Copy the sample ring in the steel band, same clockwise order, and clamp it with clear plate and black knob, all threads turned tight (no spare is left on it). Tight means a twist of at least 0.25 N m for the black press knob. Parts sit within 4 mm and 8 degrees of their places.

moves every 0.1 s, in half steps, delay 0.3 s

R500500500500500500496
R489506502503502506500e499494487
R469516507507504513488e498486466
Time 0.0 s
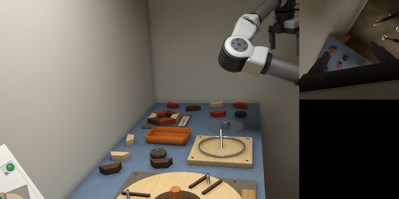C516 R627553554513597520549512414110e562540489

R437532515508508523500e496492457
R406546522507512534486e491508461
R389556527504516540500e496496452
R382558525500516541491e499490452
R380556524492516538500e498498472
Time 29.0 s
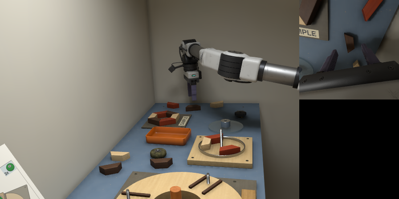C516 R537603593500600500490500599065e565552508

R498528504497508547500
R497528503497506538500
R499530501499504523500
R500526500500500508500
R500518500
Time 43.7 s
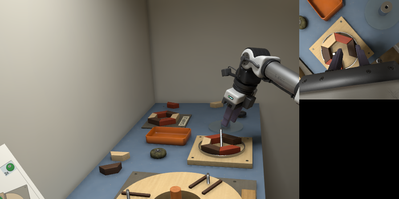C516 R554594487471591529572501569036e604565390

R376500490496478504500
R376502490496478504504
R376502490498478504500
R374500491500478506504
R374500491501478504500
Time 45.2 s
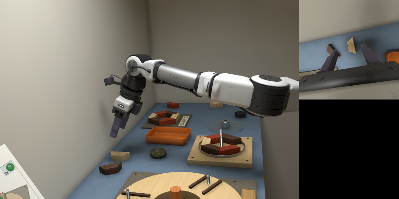C516 R464595479459591511527500596065e565558430

hold
hold
R500502500
hold
hold
R501508501501500499494
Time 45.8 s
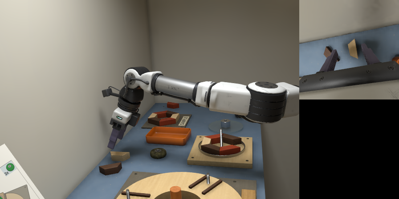C516 R462602479458590510526501597065e564562431

R501518504501502499480
R504534507
R505544509500504500479
R503544506
R500536503
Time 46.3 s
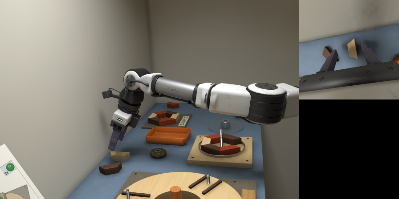C516 R462604479459590511526500597065e564563431

R501524501
R500512500
hold
hold
R500500500500500500472
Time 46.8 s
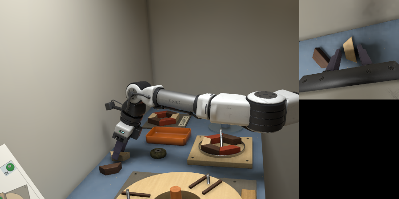C516 R463614480459591512528500596044e565568430

hold
hold
hold
hold
hold
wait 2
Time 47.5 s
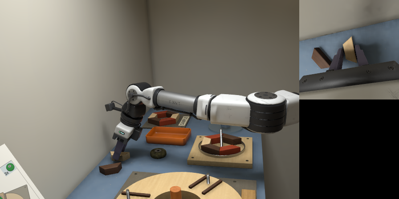C516 R463614480459590512528500596026e565568430

R500480500
R500452500
R500416500
R506394500499502501500
R526400498496512504500e513458485
R553424495493524507500
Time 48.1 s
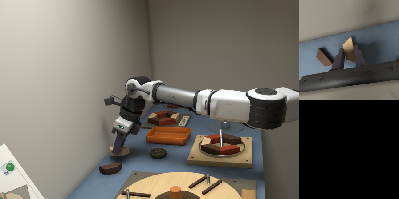C516 R463608480459590512528500596025e564566430

R585458492490538510500
R614484490485550511500
R628500490484556507500
R631504491483558502500
R631504491486560499500
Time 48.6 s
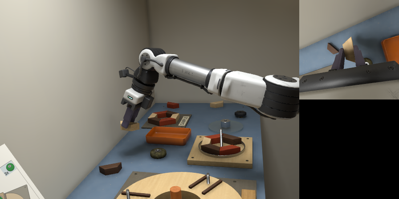C516 R477588479456589515547509588025e570556422

R633502491487562495500
R636502491490562493500
R636504491493564490500
R636504491496564484500
R636502491499566482500
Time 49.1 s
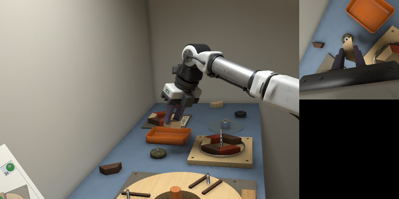C516 R512588478465591524585520548025e588558401

R639502491505568479500
R635506492509564478500
R604532494511550479500
R565558497508532485500
R533562500505516490500
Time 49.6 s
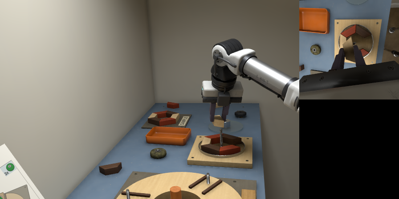C516 R548589476496593536599507492025e602566391

R511550500
R503528500500502500500
R500510500
hold
hold
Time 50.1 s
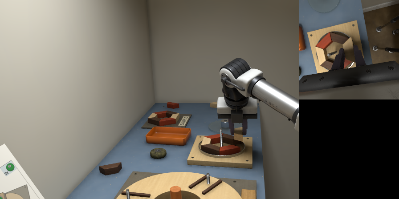C516 R561601475513591540596499472025e608580389

R500506500
R500512500
R497516500
R497518500
R496518501
R494518503
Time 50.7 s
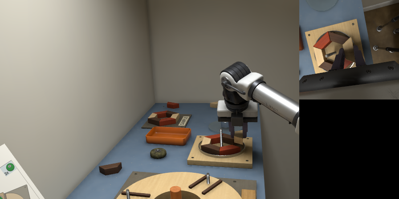C516 R561604475512591540596500471025e608581389

R493514501
R496510501
R500510500
R500512500
R500512500
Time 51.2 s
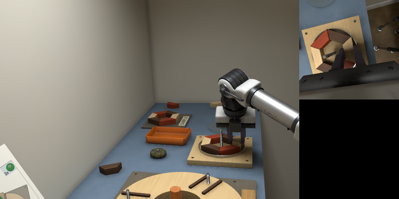C516 R559608476512591540596500471025e608584389

R500508500500500500511
hold
R500502500
hold
hold
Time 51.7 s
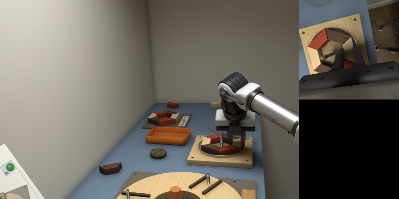C516 R559610476512591540596500471025e609585389

hold
R500482500
R501460501500498500500
R501440516498490504503
R502434534497478508510
R503456571494458514500
R503484603494438520518e454432521
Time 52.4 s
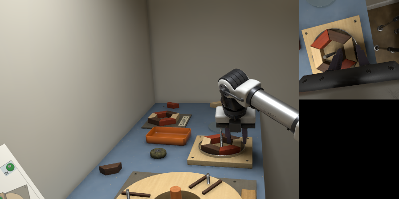C516 R559607476512591540596500472036e608583389

R504498619498430518500e432428541
R507500622502428511508
R510500622508430503500
R513500622511432498508
R515500622512434492500
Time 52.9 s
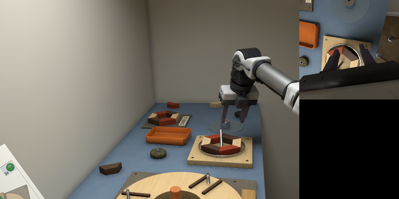C516 R560597493487593535599511508054e597566394

R516502617512438486500
R512512587510454488500
R507522551506472492500
R503522521503488494500
R501516507501496499503
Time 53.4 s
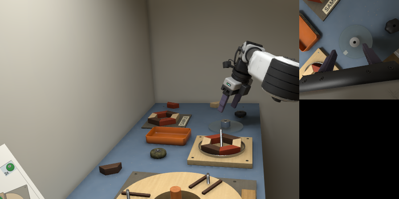C516 R563597528469592526572505569070e572545424

R500510500
R500504500
hold
hold
hold
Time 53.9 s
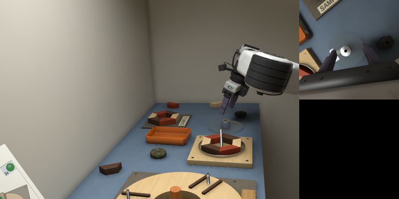C516 R564602535469592524562500578071e567544433

hold
R497506494500500500493
R496516490500498500480
R493530484500496500500
R491540481500494500479
R492546486
R497546494500498500500
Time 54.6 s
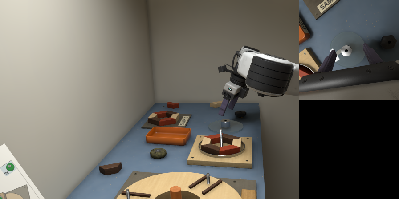C516 R563604534469592524562500579073e567545432

R500532500
R500516500
hold
R500500500
R499498501500500500474
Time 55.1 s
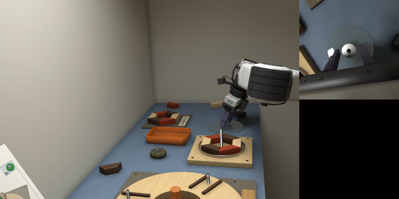C516 R562614532468592523559500580052e567550430

R500500500
hold
hold
hold
hold
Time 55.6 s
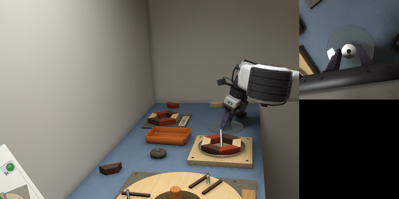C516 R562615531468592523559500580037e567550430

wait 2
R500478500
R500452500
R499416499
R497392494500498500500
R494400476500492500500
R485426449499484499500
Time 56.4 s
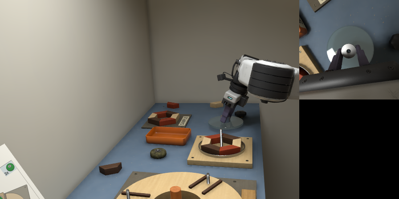C516 R562608531468592523559500581036e568548430

R473460413499474499500e546498429
R464486386499466499500
R462498374500462500500
R464500373500462500500
R464500373500462500500
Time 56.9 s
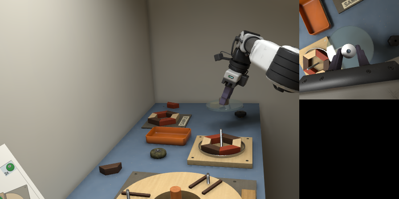C516 R559589521467592519550500587036e576540420

R465500377499464501500
R472504406500472503500
R482506440499480501500
R493508471499490501500
R497506491
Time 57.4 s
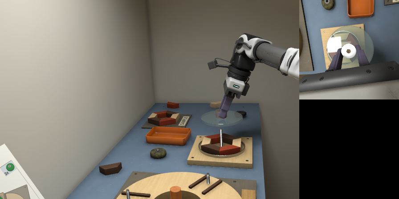C516 R549589484462592506515500599036e597545398

hold
hold
hold
R500506500
R500512500
R501514501
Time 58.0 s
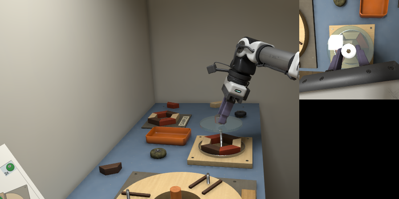C516 R547590478461592503509500600036e603547394

R501512501
R500514500
R500516500
R500520500
R500526500
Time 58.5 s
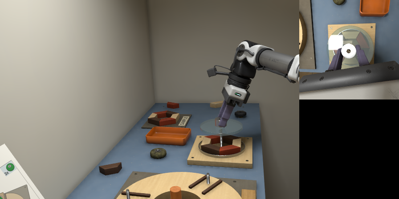C516 R547593479461592503509500600036e602548394

R500530500
R500530500
R501528499
R500522500
R500514500
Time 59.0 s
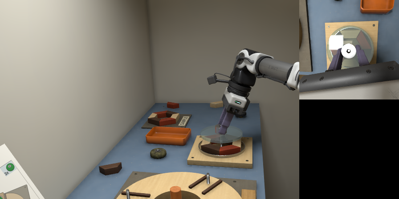C516 R547600479461592503509500600036e602551393

R500508500500500500515
hold
hold
hold
hold
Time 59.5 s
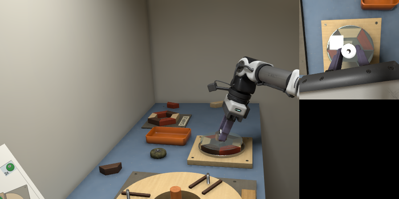C516 R547605479461592503509500600036e601553393

hold
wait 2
R500482500
R503460503
R507436513500504500500
R514428530500510500504
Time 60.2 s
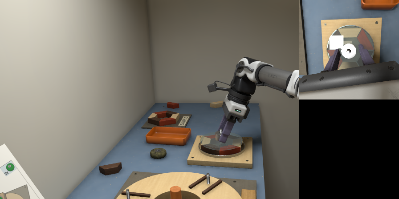C516 R547605478461592503509500600051e602553393

R530452565500520500500
R543482596501530499507
R551498614501536499500
R552500615500536500504
R554500614500536500500
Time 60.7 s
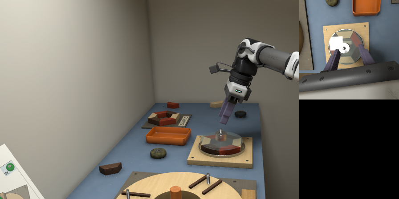C516 R551591486461592506516500599055e598546397

R555502615500536500503
R554502614500536500500e429490596
R554500614501536499503e436492601
R554500614501536499500
R554500614501538501504
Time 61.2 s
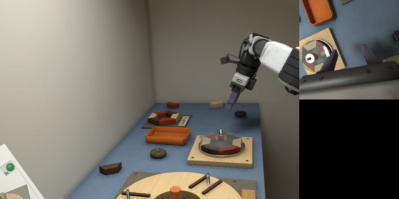C516 R564591517466592518548500588065e579540417

R554500614501538501500
R551504608501534499500
R538530579501524499500
R522554548500516500500
R509556519
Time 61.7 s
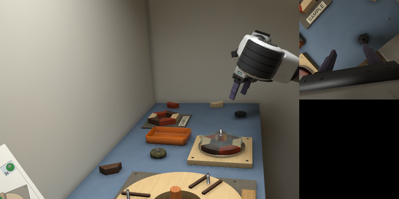C516 R578591548473592529574501567072e565537446

R503542506
R500522500503500500500
R499508499
hold
hold
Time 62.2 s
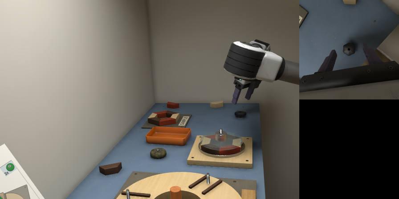C516 R584602560478592532583501556072e561541460

R499508499500508500495
R499518499499520499483
R496530496500532500500
R496538496500536500490
R497542497500526500500
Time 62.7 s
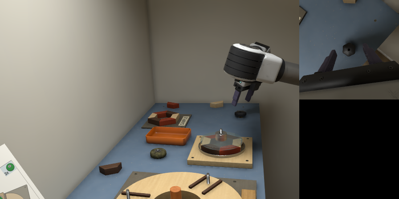C516 R584604560478592533584500555072e560542459

R499540499500512500500
R500526500500504500500
R500512500500502500479
R500504500
hold
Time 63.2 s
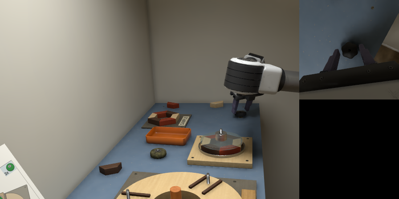C516 R583613559487592537594500534053e559550454

hold
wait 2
R501482499
R500456497
R496420496500496500500
R493400490499494499500
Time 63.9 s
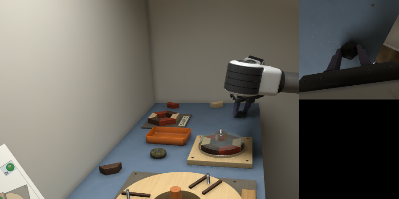C516 R583614559487592537595500533041e559551454

R487406471497484497500
R476428448495472494500
R462456421493458493500
R453478399492446494500e537482419
R446492386492438494500e543488411
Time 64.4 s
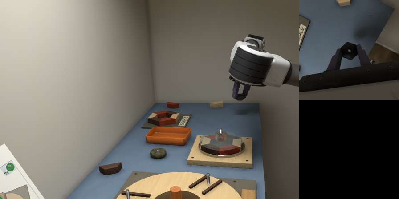C516 R581593554485593535591499541041e562542450

R443498381490434495500e534516413
R442502376493432498500e540522417
R441504378494432503500e553506416
R441500378496432504500
R442500376497432506500
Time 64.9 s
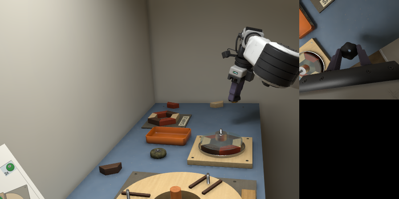C516 R570588529477595520563498578041e571539429

R444502378500434508500
R446500386500438511500
R455502405500448511500
R466504425501460510500
R478506452501474507500
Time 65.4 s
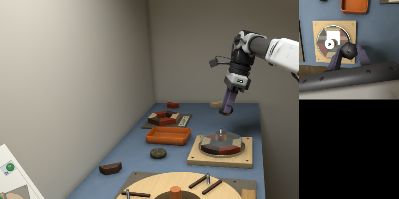C516 R554588493466594499500501600041e588539407

R488506476500486503500
R495506491
R497506497
hold
hold
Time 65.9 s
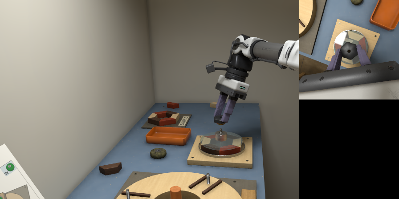C516 R547590478463592490473500596041e598539400

hold
R501504501
R501510501
R500514500
R500514500
R500512500
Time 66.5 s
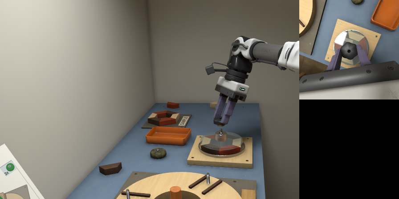C516 R547591478463592490473500596041e598539400

R500512500
R500512500
R500510500
R500508500
R500506500499500501517
